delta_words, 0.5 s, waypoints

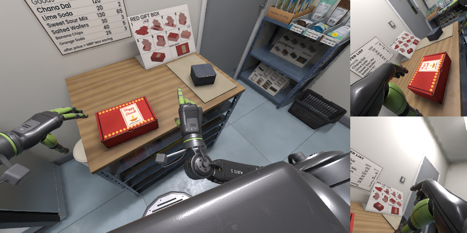R 11 389 332, -25 43 87, 8 -88 46, 71, tips 15 -12 123, 15 106 124, 6 43 74, -10 40 66, -21 39 60. L -317 388 220, 10 94 32, -30 34 -89, 96, tips 15 12 123, 21 -106 124, 4 -106 125, -12 -107 121, -28 -104 102. Base. Head -20 54. Camera 1430, 0 81 59, 100 0 0

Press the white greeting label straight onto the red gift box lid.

done
